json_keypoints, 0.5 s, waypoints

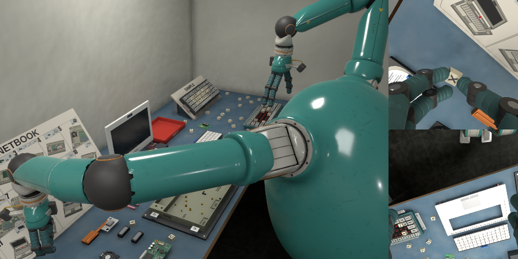R 290 -231 263, 0 0 -100, 0 100 0, 126, tips 0 -75 146, 12 74 147, -12 74 147. L 462 582 58, 0 1 -100, 79 -61 -1, 6, tips 0 13 145, 12 -13 147, -12 -7 146. Base. Camera -238 780 710, 60 -65 -46, -74 -67 -2
{"right": {"points": [289.9, -230.5, 383.1, 290.0, -303.6, 263.1, 290.0, -157.5, 263.0], "thumb": [0.0, -74.9, 145.6], "index": [11.5, 73.6, 146.7], "middle": [-11.5, 73.6, 146.7]}, "left": {"points": [462.9, 581.6, 177.9, 472.5, 574.4, 57.8, 452.1, 590.1, 58.0], "thumb": [0.0, 12.8, 145.3], "index": [11.5, -12.7, 147.1], "middle": [-11.5, -7.3, 145.8]}, "base": [0.0, 0.0, 0.000]}

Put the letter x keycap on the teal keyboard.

{"right": {"points": [290.1, -230.8, 382.8, 290.1, -303.9, 262.8, 290.1, -157.8, 262.8]}, "left": {"points": [464.7, 421.8, 223.2, 473.7, 420.1, 103.2, 454.1, 424.0, 103.3], "thumb": [0.0, 11.0, 144.8], "index": [11.5, -10.0, 146.2], "middle": [-11.5, -6.9, 145.8]}}
